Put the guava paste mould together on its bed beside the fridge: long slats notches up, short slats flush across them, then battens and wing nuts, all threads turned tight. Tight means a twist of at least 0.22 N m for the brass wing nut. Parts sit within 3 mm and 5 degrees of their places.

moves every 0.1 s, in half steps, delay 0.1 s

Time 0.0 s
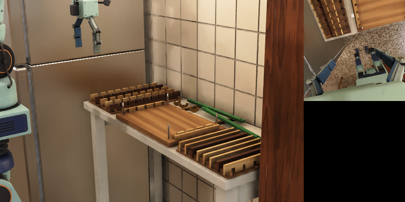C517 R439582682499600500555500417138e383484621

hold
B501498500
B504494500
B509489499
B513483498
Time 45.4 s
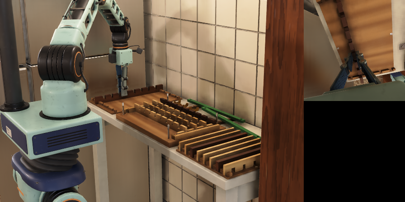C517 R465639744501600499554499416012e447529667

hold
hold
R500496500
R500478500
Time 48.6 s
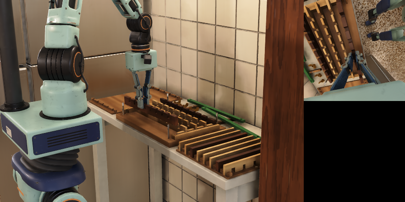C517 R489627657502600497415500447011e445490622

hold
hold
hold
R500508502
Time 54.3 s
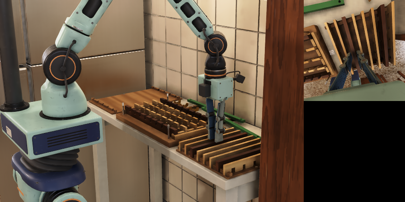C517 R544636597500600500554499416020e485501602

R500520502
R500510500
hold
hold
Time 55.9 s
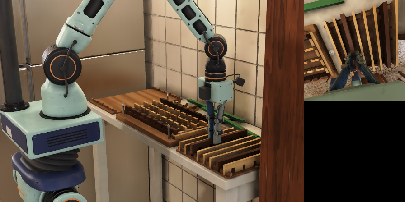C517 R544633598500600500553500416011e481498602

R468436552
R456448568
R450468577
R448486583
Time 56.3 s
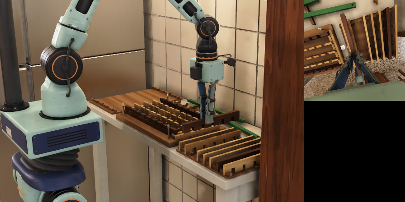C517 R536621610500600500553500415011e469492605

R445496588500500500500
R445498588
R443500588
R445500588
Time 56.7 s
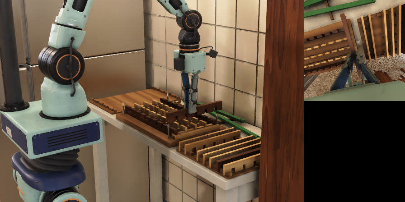C517 R524619629501600499553499415011e461490609

R445500588
R446500586
R445500588
R445500588
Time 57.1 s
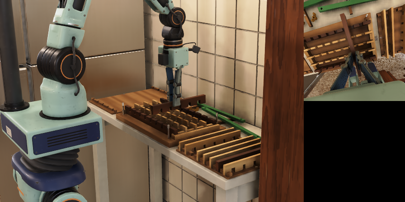C517 R511620650501600499553499415011e457490614

R445500588
R444500586
R446500586
R445500588
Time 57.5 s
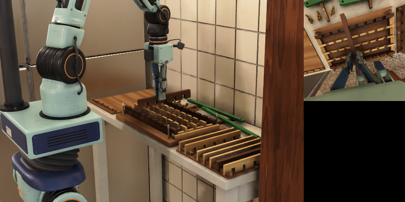C517 R501620667501600499553499415011e454491620

R446504586
R452512577
R469524548
R487532520
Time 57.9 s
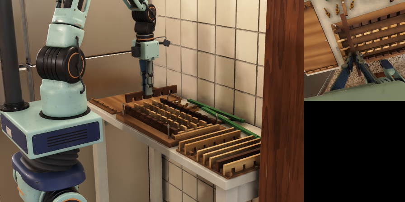C517 R490621684501600499554499416011e453495629

R499522504
hold
hold
R500506498
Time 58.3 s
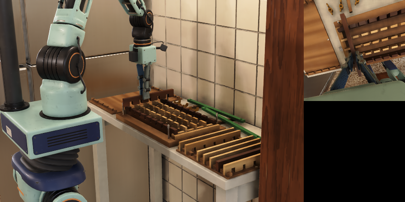C517 R489625685501600500554499416011e454495630

R503516497
R503520497
R500518498502500502500
R500518500
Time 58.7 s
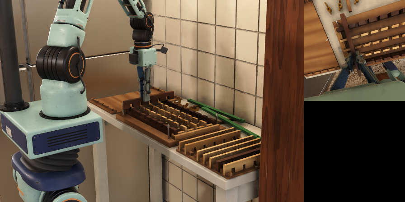C517 R490629684500600500554500416011e456497632

R500520500500500500500
R500520500
R500518500
R500520500
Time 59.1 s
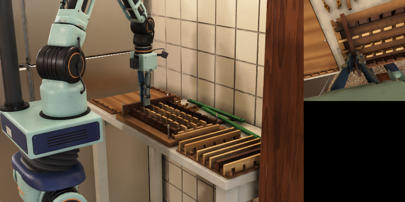C517 R490633684500600500554500416011e457498634

R500520500
hold
R500504500
hold
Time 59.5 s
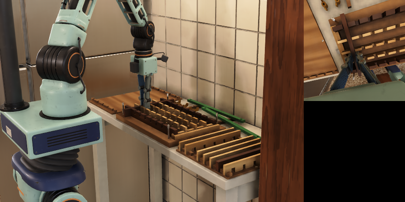C517 R490635684500600500554500416011e458499635

hold
R500504500500500500510
R500504500500500500509
hold
hold
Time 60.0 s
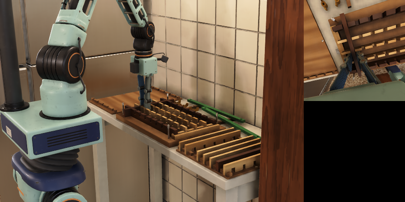C517 R490636684500600500554500416020e458500636

R500488498
R501470496
R513454478
R532448448
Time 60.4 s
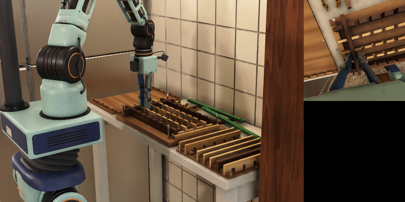C517 R491630683500600500554500416020e456497631

R550456423
R557472412
R557488410
R558496407
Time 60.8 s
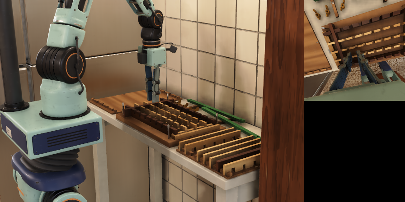C517 R500624667500600501554501416020e458492620

R558500407
R560500407
R560500407e513498478
R561500405
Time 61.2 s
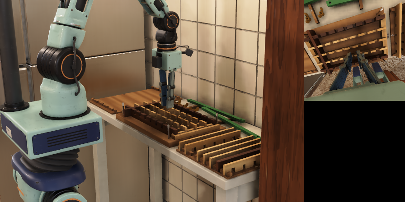C517 R513623647499600501553501416020e461491613

R558502407
R558504407
R558512408
R557526410
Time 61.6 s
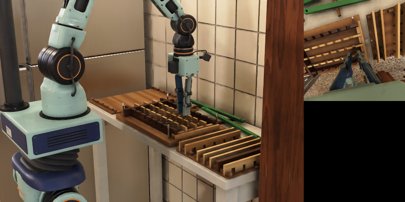C517 R527624624499600501554501416020e467492608

R550534423498500498500
R539536437
R523528460
R510514484
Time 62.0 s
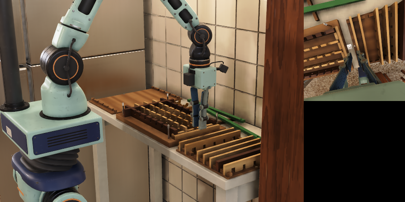C517 R535631611499600501554501416020e477496605

hold
hold
hold
R500508500
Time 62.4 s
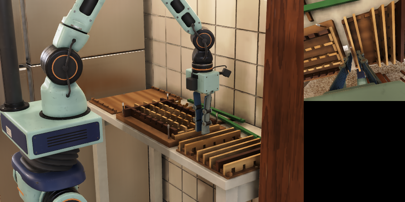C517 R536632610500600500554500416020e477496605

R500516500
R500522498
R502524498
R502522500498500500500
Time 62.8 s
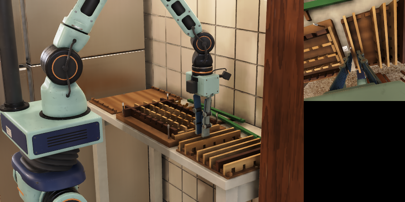C517 R536635610500600500553500416020e480498606

R500518500
hold
hold
R500500500
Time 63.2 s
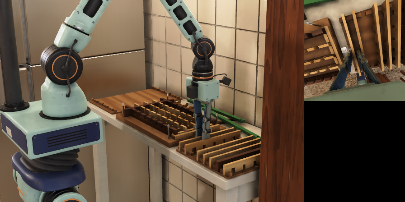C517 R536638610500600499554499416020e481499607

hold
R500500500500500500480
hold
hold
hold
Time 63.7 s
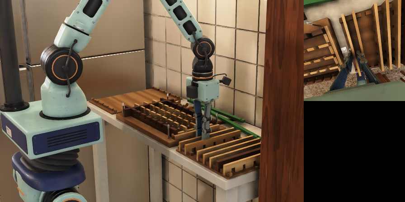C517 R536638610500600499554499416008e481499607

hold
hold
R500498500
R500480500
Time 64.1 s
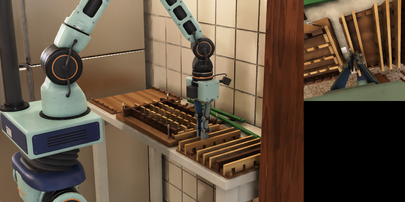C517 R536638610500600499554499416007e481499607

R500460502
R491440512
R482432527
R469436546
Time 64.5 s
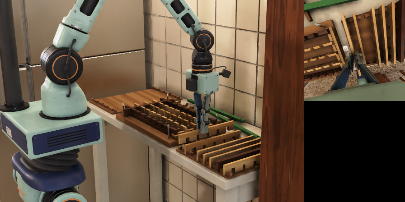C517 R535629612501600500553499416007e472494606

R459448564500500502500
R452470577
R448488585
R447498588
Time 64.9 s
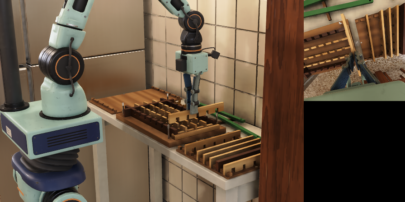C517 R526619626500600499553499415007e463490608

R445500588
R446500586
R445500588502500500500
R445500588
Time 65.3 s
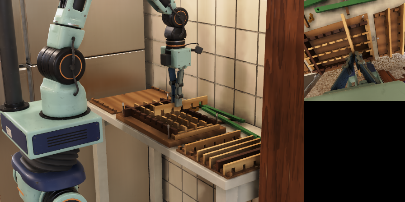C517 R514619645500600499553499415007e458490613

R446500586
R446500586
R446502584
R446506584
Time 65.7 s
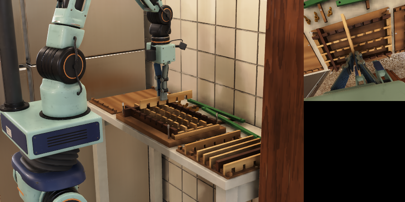C517 R503619664500600499553499415007e455491619

R452512575
R469524548
R487530520
R499522504
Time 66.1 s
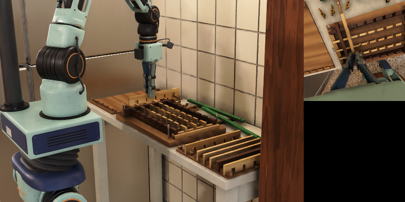C517 R494623677500600499553499416007e455494626

hold
hold
hold
R501506496502500500500
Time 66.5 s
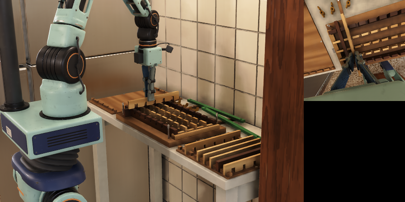C517 R494625677500600499553499416007e456494627

R501514496
R503518497
R502518498
R500520500
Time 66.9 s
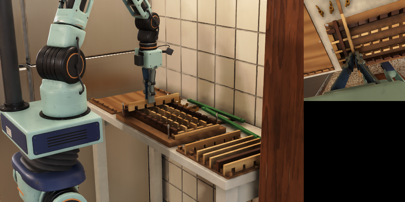C517 R494628677500600500553500415007e457495628

R500520500
R500520500
R500520500
R500520500
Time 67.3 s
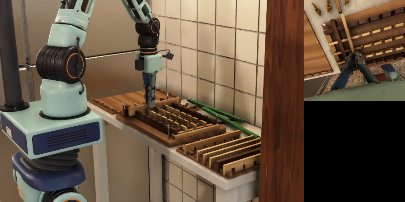C517 R494632677500600500554500416007e459497630

R500518500
R500510500
hold
hold
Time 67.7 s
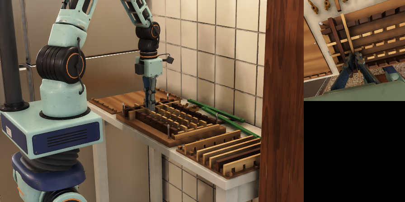C517 R495635677500600500554500416007e460498631

R500504500500500500510
R500504500500500500509
hold
hold
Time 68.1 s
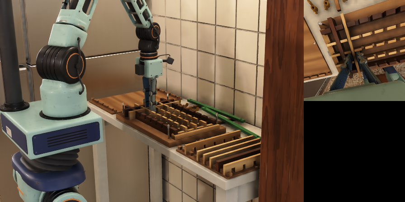C517 R495636677500600500554500416016e460498631

R498488500
R500470498
R513456478
R532450448
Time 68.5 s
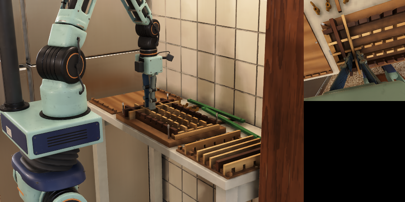C517 R495630675500600500554500416016e458495628

R548456423
R556472414
R557488410
R558496408
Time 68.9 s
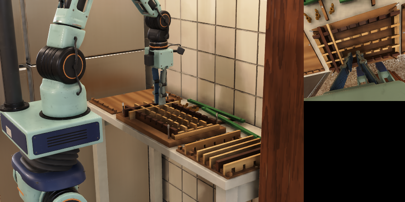C517 R506623657500600501554501416016e459491616

R558498407
R560500409
R560500409
R558500408
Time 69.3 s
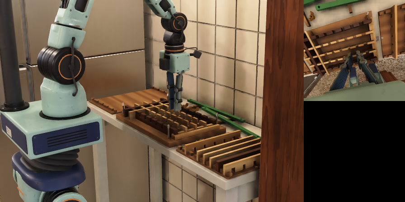C517 R520623635499600501554501416016e463491610

R558502408
R558504407
R557512410
R557526412
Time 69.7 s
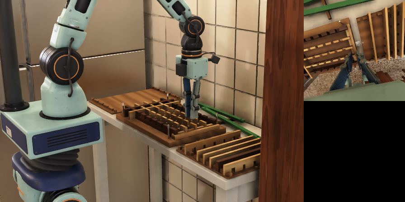C517 R533625615499600501554501416016e470493605

R548536423
R538536441498500498500
R523526462
R512512484
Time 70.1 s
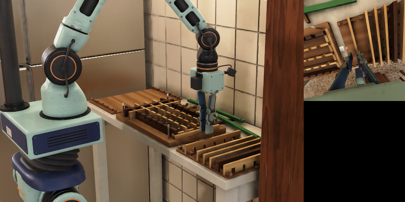C517 R540632604499600501554501416016e480497602

hold
hold
hold
R498508500
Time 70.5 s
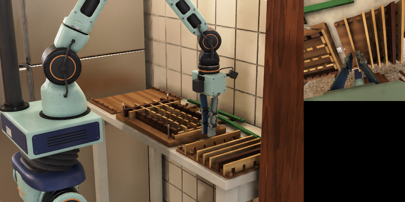C517 R540632604500600500554500416016e480497602

R498516500498500500500
R500524500
R502526498
R500522498
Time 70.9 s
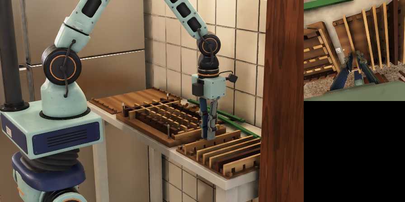C517 R540637603500600500554500416016e483499603

R500516500
R500510500
hold
hold
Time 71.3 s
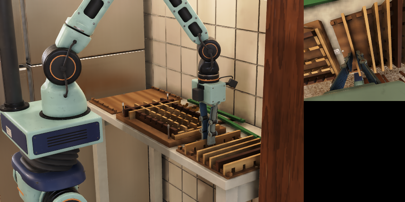C517 R540639603500600500554500416016e484500603

hold
R500500500500502500484
hold
hold
hold
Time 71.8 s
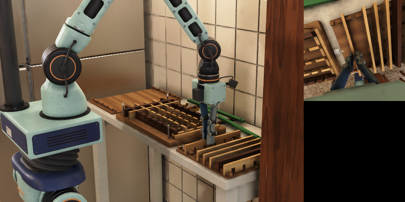C517 R540639603500600500553500415008e484500603

hold
hold
R500488500
R500470500
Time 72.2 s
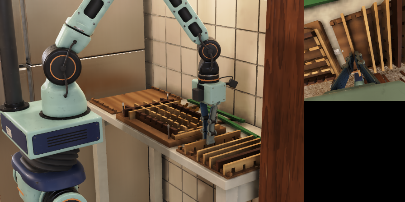C517 R540637603500600500553500415007e484500603

R494450507
R488438518
R476434535
R465442556
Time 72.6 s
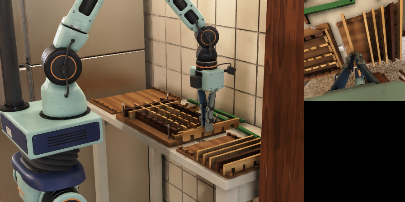C517 R536624609501600500553499415007e474494602

R455460570
R451480579
R448494583
R446500586
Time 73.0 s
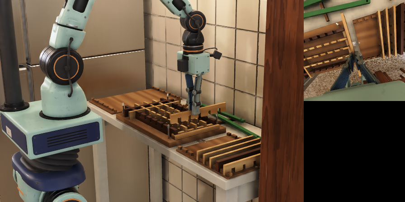C517 R527620624500600499553499415007e464490606

R448500587
R448500585
R448500585
R446500586
